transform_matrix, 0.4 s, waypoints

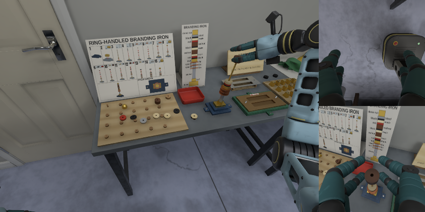R 572 -405 1066, 79 30 -53, 35 -94 0, 23, tips 19 -20 131, 19 20 131, -19 21 131, -19 -21 131. L 251 369 789, 0 0 -100, 0 -100 0, 112, tips 19 66 131, 19 -66 131, -19 -66 131, -19 66 131. Base. Head -12 45. Camera 132 -17 1302, 69 -15 -71, -21 -98 0
right matrix: 0.498 0.348 0.795 0.572 0.182 -0.938 0.296 -0.405 0.848 -0.003 -0.530 1.066; gripper: 0.023; thumb: 0.019 -0.020 0.131; index: 0.019 0.020 0.131; middle: -0.019 0.021 0.131; ring: -0.019 -0.021 0.131
left matrix: 1.000 0.000 -0.002 0.251 0.000 -1.000 -0.001 0.369 -0.002 0.001 -1.000 0.789; gripper: 0.112; thumb: 0.019 0.066 0.131; index: 0.019 -0.066 0.131; middle: -0.019 -0.066 0.131; ring: -0.019 0.066 0.131
base: 0.000 0.000 0.000
head: -0.208 0.784

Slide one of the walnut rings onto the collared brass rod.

right matrix: 0.497 0.348 0.795 0.572 0.182 -0.938 0.296 -0.405 0.848 -0.003 -0.530 1.034; gripper: 0.024; middle: -0.019 0.012 0.128; ring: -0.019 -0.011 0.128
left matrix: 1.000 0.000 -0.001 0.251 0.000 -1.000 -0.001 0.369 -0.001 0.001 -1.000 0.789
